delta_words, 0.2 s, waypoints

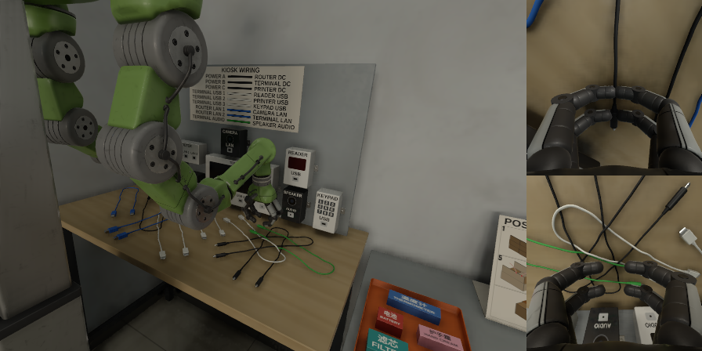R 21 404 814, 7 99 12, -87 0 49, 26, tips 18 -21 131, 18 21 131, -18 21 131, -18 -21 131. L -442 485 1156, -1 100 5, -96 0 -29, 0, tips 19 6 129, 18 -5 129, -18 -10 129, -18 11 129. Base. Camera 1336, 2 28 96, 100 -6 0

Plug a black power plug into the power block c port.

R right 0 close 1i500500500m500500500r500499500 L up 19 tipaway 0t500481484i500528475m500529476r500471476 B500500500
